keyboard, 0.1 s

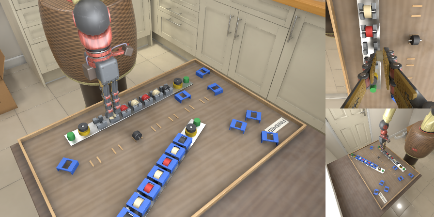R -168 516 575, 0 100 0, 62 0 -78, 15. Base. Camera 599, -1 67 74, 100 2 0

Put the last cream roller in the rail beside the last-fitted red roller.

> a2 f1 w7 x15
